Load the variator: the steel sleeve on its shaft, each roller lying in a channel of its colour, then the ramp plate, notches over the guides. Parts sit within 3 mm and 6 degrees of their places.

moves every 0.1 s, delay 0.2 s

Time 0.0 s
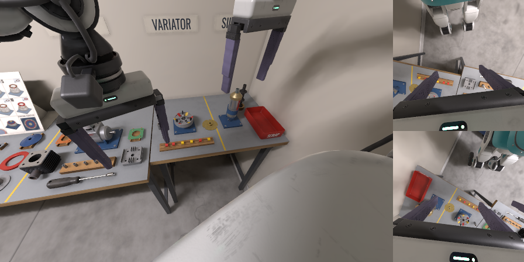C546 R531548340500600500415500447128e593489300 L462570298500600500415500447128e406503248 E468546

hold
E490494
E466478
E433456
E402434
E380420
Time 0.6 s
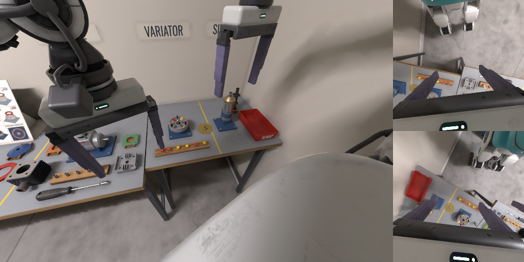C541 R517549343500600500422500437128e584491310 L454572292500600500422500437128e404505236 E461542

E374416
E384423
E409440
E444463
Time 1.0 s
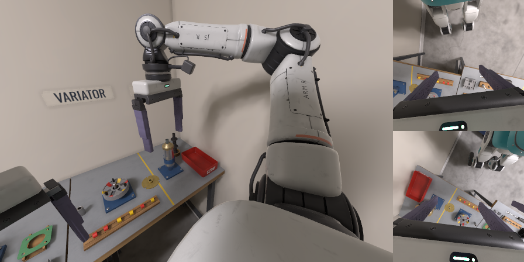C524 R465556339500600500458500409128e540497339 L431578266500600500458500409128e411511193 E435524

hold
hold
hold
hold
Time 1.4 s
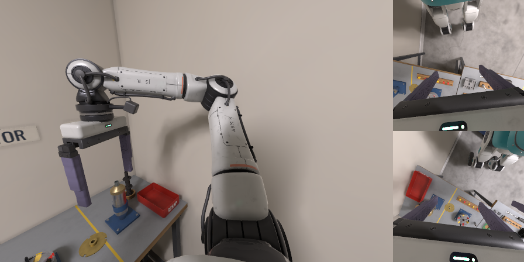C514 R439559328500600500482500402128e511501346 L424582248500600500482500402128e422515173 E421515

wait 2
E502501
E514505
E537514
E566525
E597537
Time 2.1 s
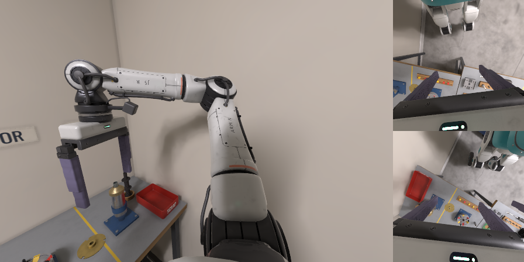C514 R441559329500600500479500402128e514501346 L424582250500600500479500402128e421514175 E422515

E623547
E643555
E656560
E661562
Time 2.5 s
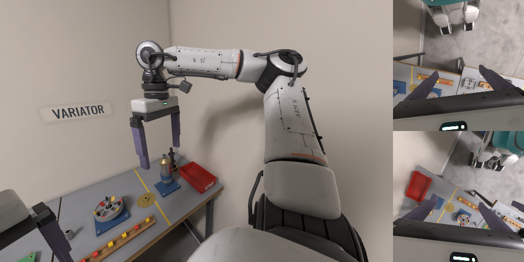C522 R479556342500600500447500415128e553498333 L436579273500600500447500415128e407512204 E442523

E657561
E644556
E624548
E597537
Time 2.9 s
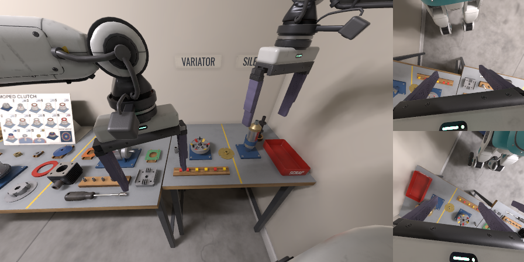C537 R555551329500600500405500468128e607492275 L478573303500600500405500468128e412506267 E482538

E565525
hold
hold
hold
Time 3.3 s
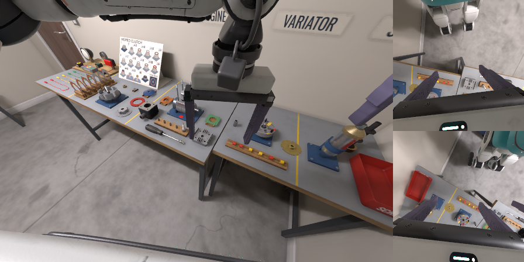C548 R594547293500600500401500514128e615489222 L513570305500600500401500514128e438502303 E508548

hold
hold
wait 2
B503500500
B513500500
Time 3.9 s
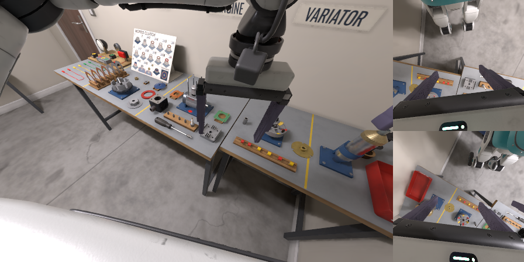C549 R597547288500600500402500519128e615488216 L517569304500600500402500519128e442502306 E511549

B527500500
B541500500
B551500499
B557500499
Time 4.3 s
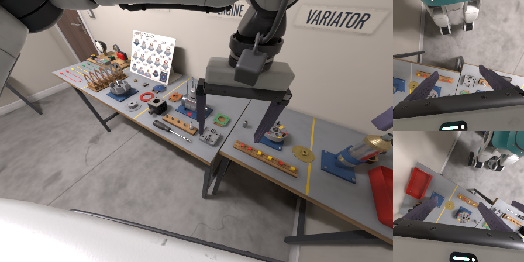C549 R597547289500600501402500519128e614488214 L517569304500600500402500519128e442502305 E511549

B558500500
B555500500
B547500499
B535500499
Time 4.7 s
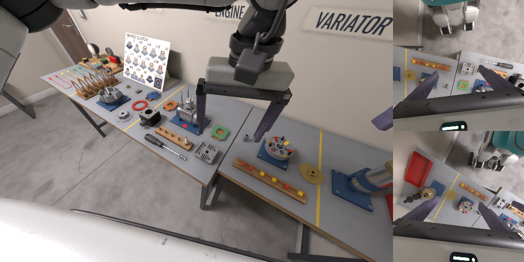C549 R597547288500600500402500519128e614488213 L517569304500600500402500519128e441502303 E511549

B521500500
B507500499
B499500493
B498500482
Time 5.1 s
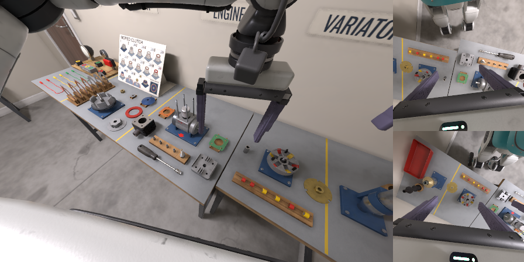C549 R597547288500600500402500519128e614488215 L517569304500600499402500519128e442502306 E511549

B499500469
B500500458
R501500499 L501500500 B501500449
B501500440
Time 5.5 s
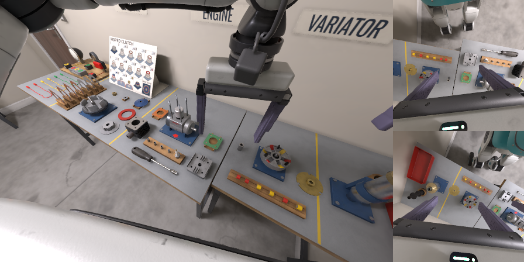C549 R597547288500600500402500519128e615488218 L517569304500600500402500519128e441502305 E511549

B501500433
L501500500 B500500428
R501500499 B500500425
B500500423
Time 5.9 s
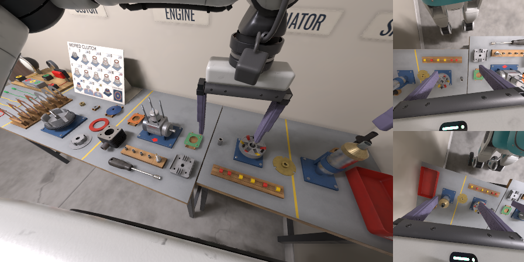C549 R597547288500600501402500519128e615488219 L517569304500600500402500519128e440502305 E511549

B500500423
B500500426
B500500430
R499500500 B500500435
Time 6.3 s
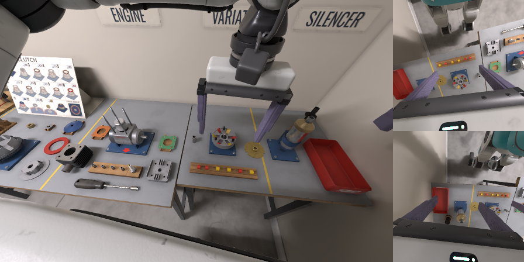C549 R597547288500600501402500519128e615489215 L517569304500600500402500519128e442502306 E511549

B500500442
B500500451
R499500501 L499500500 B500500461
B500500472
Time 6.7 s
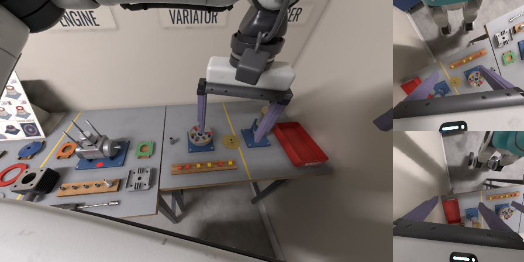C549 R597547288500600501402500519128e615489215 L517569304500600500402500519128e442502306 E511549

B500500484
R499500501 L499500501
hold
hold
